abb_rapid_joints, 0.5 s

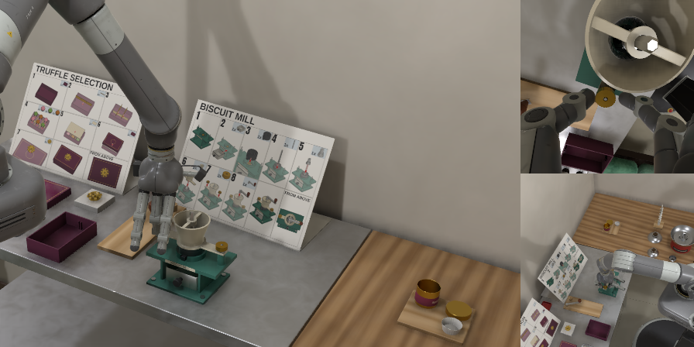R joints -36 62 -33 107 54 37 97, 556 73 132, 0 0 -100, -84 -55 0, 31, tips 0 -29 176, 30 123 159, 0 26 178, -30 123 159. Torso joints 991. Base. Camera -460 -1051 1084, 68 56 -47, 66 -75 6
MoveAbsJ [-36.3,61.7,-33.0,106.9,53.8,37.3,97.1], vmax, fine, tool0;
g_MoveTo 31.5;
Set_thumb [0.0,-28.7,175.9];
Set_index [30.3,123.0,158.6];
Set_middle [0.0,26.1,178.3];
Set_ring [-30.3,122.7,158.8];
Set_torso [990.7];
Set_base [0.0,0.0,0.0];

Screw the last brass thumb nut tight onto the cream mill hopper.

MoveAbsJ [-35.9,61.5,-32.7,106.9,53.5,37.0,95.7], vmax, fine, tool0;
g_MoveTo 21.4;
Set_thumb [0.0,-23.5,175.9];
Set_index [30.3,124.3,156.8];
Set_middle [0.0,20.1,178.3];
Set_ring [-30.3,125.1,156.5];
